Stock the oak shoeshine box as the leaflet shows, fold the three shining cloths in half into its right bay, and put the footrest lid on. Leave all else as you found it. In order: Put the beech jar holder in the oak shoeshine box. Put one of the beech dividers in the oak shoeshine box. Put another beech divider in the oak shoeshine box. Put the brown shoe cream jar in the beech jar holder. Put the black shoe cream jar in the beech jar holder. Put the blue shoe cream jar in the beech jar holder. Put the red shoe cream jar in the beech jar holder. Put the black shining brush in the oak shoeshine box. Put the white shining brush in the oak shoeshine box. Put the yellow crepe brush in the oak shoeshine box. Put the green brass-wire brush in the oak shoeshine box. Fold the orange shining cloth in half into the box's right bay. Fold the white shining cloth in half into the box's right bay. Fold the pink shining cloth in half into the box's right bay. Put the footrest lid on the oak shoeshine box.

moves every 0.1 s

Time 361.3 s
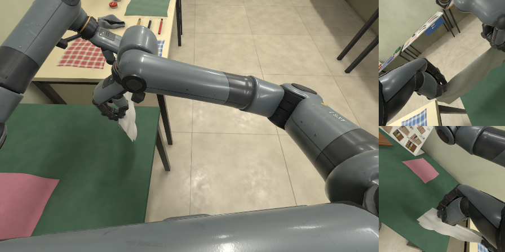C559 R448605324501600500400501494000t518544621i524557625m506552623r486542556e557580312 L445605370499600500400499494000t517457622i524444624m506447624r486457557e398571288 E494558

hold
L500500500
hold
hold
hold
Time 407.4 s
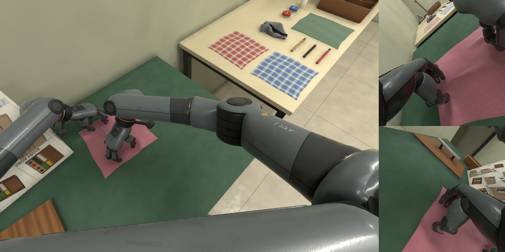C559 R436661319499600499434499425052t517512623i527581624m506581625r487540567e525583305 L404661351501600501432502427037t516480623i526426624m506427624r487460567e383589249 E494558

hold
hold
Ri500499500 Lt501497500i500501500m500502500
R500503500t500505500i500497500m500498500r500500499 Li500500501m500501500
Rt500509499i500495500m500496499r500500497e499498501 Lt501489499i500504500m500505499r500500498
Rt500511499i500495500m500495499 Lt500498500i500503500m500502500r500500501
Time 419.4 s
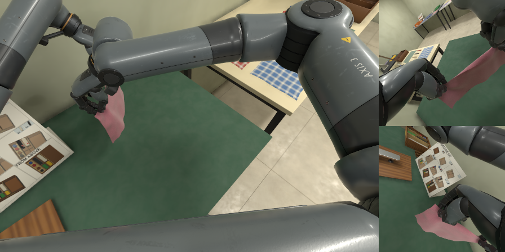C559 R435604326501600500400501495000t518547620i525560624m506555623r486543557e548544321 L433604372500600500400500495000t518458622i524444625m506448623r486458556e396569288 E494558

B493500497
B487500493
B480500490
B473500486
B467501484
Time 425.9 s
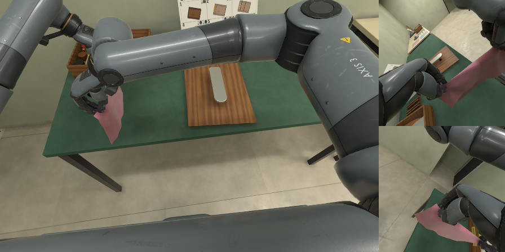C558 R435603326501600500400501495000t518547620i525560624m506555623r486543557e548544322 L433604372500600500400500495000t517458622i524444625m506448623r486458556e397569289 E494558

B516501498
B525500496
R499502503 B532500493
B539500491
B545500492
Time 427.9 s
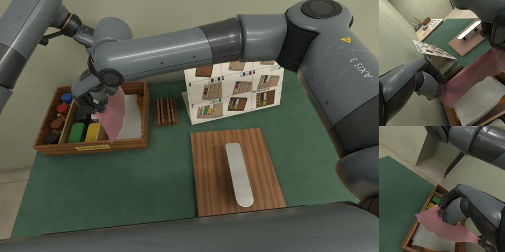C559 R435604326501600499400501495000t518547620i525560624m506555623r486543557e548544320 L433605372500600499400500495000t517458622i524444625m506448623r486458556e396569288 E494558

B526499502
B518499502
B511499502
hold
hold
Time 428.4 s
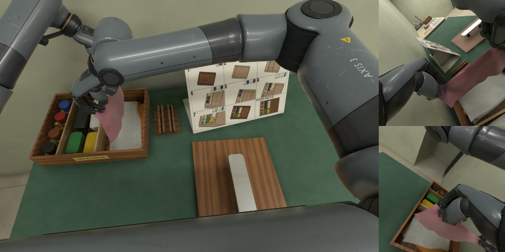C559 R435604326501600499400501495000t518547620i525560624m506555623r486543557e548544321 L433605372500600499400500495000t517458622i524444625m506448623r486458556e396569288 E494558

hold
hold
hold
hold
hold
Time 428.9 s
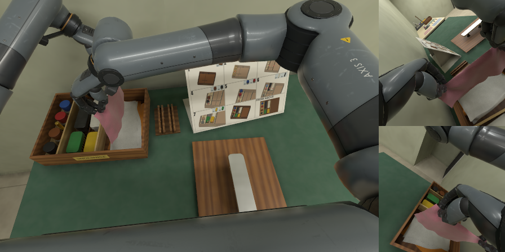C559 R435604326501600500400501495000t518547620i525560624m506555623r486543557e548544321 L433604372500600500400500495000t517458622i524444625m506448623r486458556e396569288 E494558

hold
hold
B500500500
R499501500 L499500500
R498502500 L498501500
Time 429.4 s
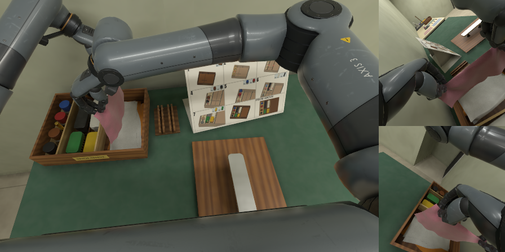C559 R435604326501600500400501495000t518547620i525560624m506555623r486543557e548544321 L433604372500600500400500495000t517458622i524444625m506448623r486458556e396569288 E494558

R496503499 L495502499
R493504498500499500500 L493503498
R491505498 L491504498
R491506498 L491505499500499500500
R491507498500499501500 L491505499
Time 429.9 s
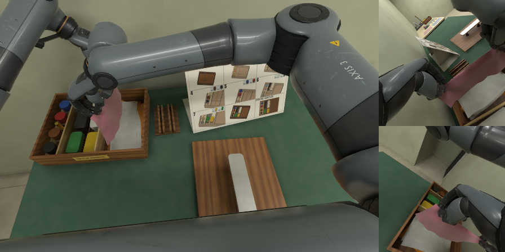C559 R431606325501600500400501494000t518547620i525560624m506555623r486543557e544546321 L429606372500600500400500495000t517458622i524444625m506448623r486458556e395570287 E494558

R492508499 L491506498
R493508499 L491506498
R493508498501499500500 L492507499
R492509498 L492507499
R492509499 L493508499
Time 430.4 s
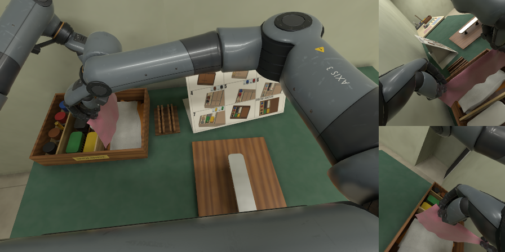C559 R427611324500600500400500492000t518547620i525560624m506555623r486543557e540549320 L424610371500600500400500494000t517458622i524444625m506448623r486458556e394571286 E494558

R493509499 L492509499
R493509499 L493510499
R494510499 L494510499500499500500
R495511499 L495509499
R496511500 L495509499
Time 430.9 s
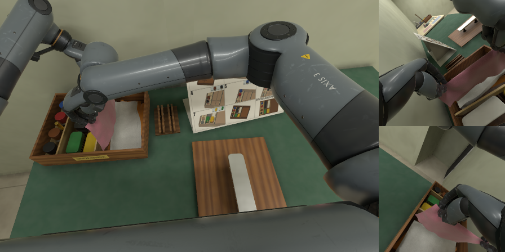C559 R423616324500600500400500492000t518547620i525560624m506555623r486543557e536552319 L421615370500600500400500493000t517458622i524444625m506448623r486458556e394572285 E494558

R497511499 L497510500
R498510499 L498510500
R499509500 L498509500
R499508500 L499508500
R499507500 L500506500
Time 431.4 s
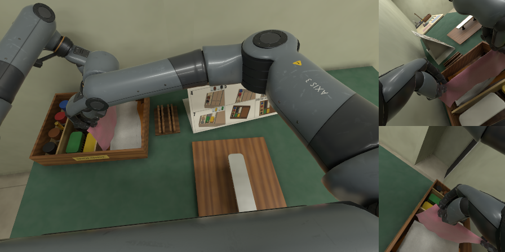C559 R422621324500600500400500492000t518547620i525560624m506555623r486543557e534555318 L419620370500600500400500493000t517458622i524444625m506448623r486458556e395574284 E494558

R500504500e498499500 L500504500
hold
hold
hold
hold
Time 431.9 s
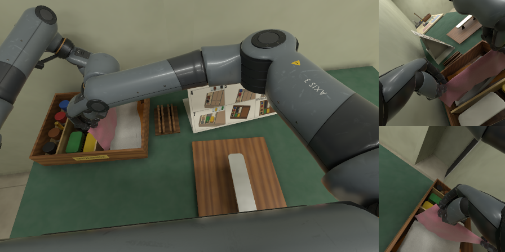C559 R422622324500600500400500492000t518547620i525560624m506555623r486543557e533555318 L419621370500600500400500493000t517458622i524444625m506448623r486458556e395574285 E494558

hold
L500499499
hold
L500499500
hold
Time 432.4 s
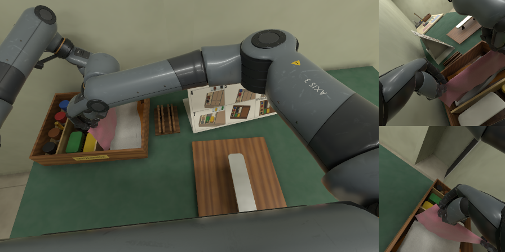C559 R422622324500600500400500492000t518547620i525560624m506555623r486543557e534555318 L419621370500600500400500493000t517458622i524444625m506448622r486458556e395574284 E494558

hold
hold
hold
hold
hold
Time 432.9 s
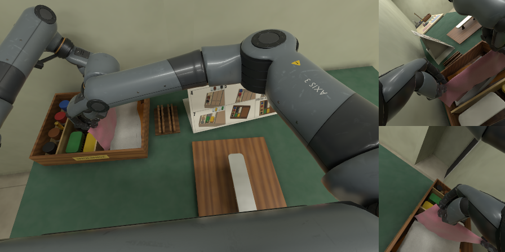C559 R422622324500600500400500492000t518547620i525560624m506555623r486543557e534555318 L419621370500600500400500493000t517458622i524444625m506448622r486458556e395574284 E494558

hold
hold
hold
hold
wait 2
R501502499 L501502500
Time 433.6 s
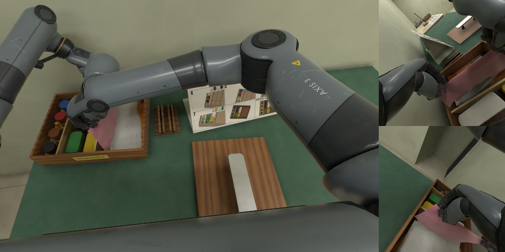C559 R422622324500600500400500492000t518547620i525560624m506555623r486543557e534555318 L419621370500600500400500493000t517458622i524444625m506448622r486458556e395574284 E494558

R502504499 L502504500
R503507500 L502506500
R504508500 L502508500
R504510500500499499500 L503510500
R505511500 L504511500501499499500
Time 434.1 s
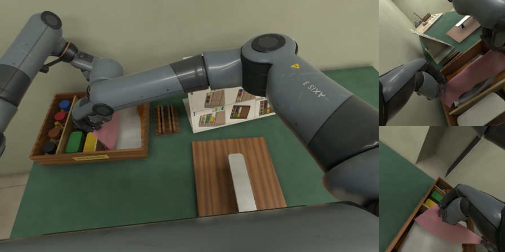C559 R423626324500600500400500491000t518547620i525560624m506555623r486543557e534556318 L421625370500600500400500493000t517458622i524444625m506448622r486458556e396575284 E494558

R505511500 L504511500
R505511500500500499500 L503511500
R505510500 L504511500500500499500
R506510501500500499500 L505511501
R507510501500500499500 L506510501500499498500
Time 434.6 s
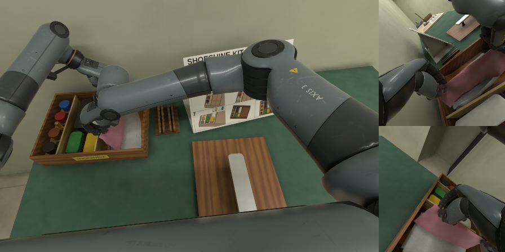C559 R426632324502600500400502491000t518547620i525560624m506555623r486543557e536559318 L423631371502600500400502493000t517458622i524444625m506448622r486458556e397578284 E494558

R507510500500499498500 L506509500
R507510500500499498500 L506509500500500498500
R507509500500500498500 L506509501501500498500
R507509501500500498500 L507509501501500498500
R508509501500500498500 L507509500500500498500
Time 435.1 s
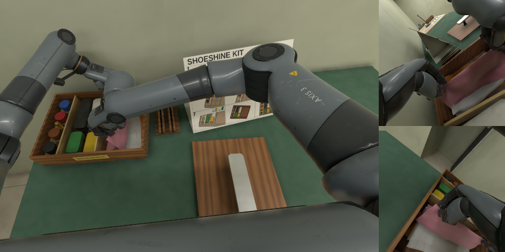C559 R430637325506600500401506490000t518547620i525560624m506555623r486543557e537561318 L426636371506600501400506492000t517458622i524444625m506448622r486458556e399581284 E494558

R508509501500500498500e503499500 L507509500500500498500
R508508501500500498500e501497501 L507509501500499498500
R508508501501500497500e502499500 L508509501500499498500
R508508500501500497500e502502500 L508508500500500498500
R508508500500500497500e502502500 L508508500501500497500
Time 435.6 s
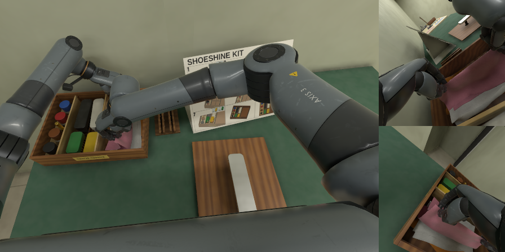C559 R435642325510599501401510491000t518547620i525560624m506555623r486543557e538561318 L431641371510600501401510492000t517458622i524444625m506448622r486458556e402583285 E494558

R509509500500500497500e502501500 L508508501501500497500
R509508501500500497500 L508507501501500497500
R509508501500499497500 L508507501500500497500
R508508500500499497500 L508509501500500497500
R508508501500500497500 L508508501500500497500
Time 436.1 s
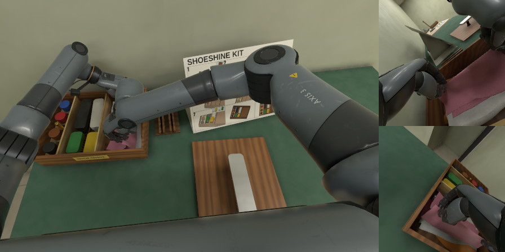C559 R439647326516599501402516490000t518547620i525560624m506555623r486543557e539562318 L435646372515599502402516492000t517458622i524444625m506448622r486458556e405585286 E494558

R508507501500500497500 L508507500500500497500
R507506500501500498500 L507506500501500498500
R505505500501500498500 L505505501501500498500
R504503500 L504503501
hold
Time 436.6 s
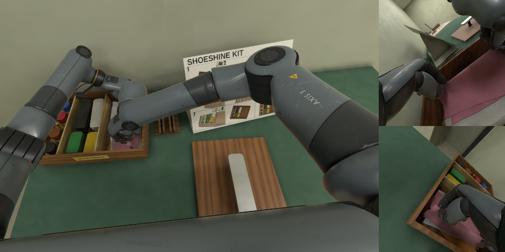C559 R442649326519598502402519490000t518547620i525560624m506555623r486543557e539563318 L438648372519598502402519492000t517458622i524444625m506448622r486458556e407586287 E494558

hold
hold
R502502500 L502501500
R503503500 L503503500
R504503500 L504503500
R504502500t501514494i499488496 L503502500
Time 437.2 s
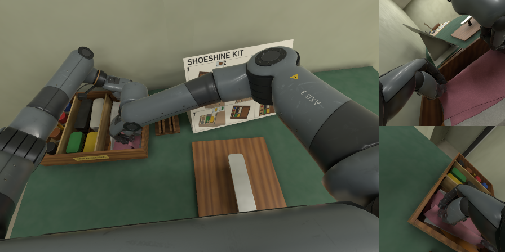C559 R443650326519598502402519490000t518547620i525560624m506555623r486543557e540563318 L439649372519598502402519492000t517458622i524444625m506448622r486458556e408587287 E494558

Rt501508497i499491497m500494497r500499502 Lt502486495i499509496m500504498r500501502
R500501500t499495502i500496499m500501500r500498506 Lt500498499i500503498m500498500r500502506
R498500499t499483503i500504500m500509501r500499506 L498500500t499511502i501492500m500488502r500501507
R497500499t498485503i500501500m500506501r500499506 L497500500t499508502i500497500m500494502r500500507
R497499500t499483502i501507500m500510501r500499505 L498499500t499513502i501492501m500489502r500500505
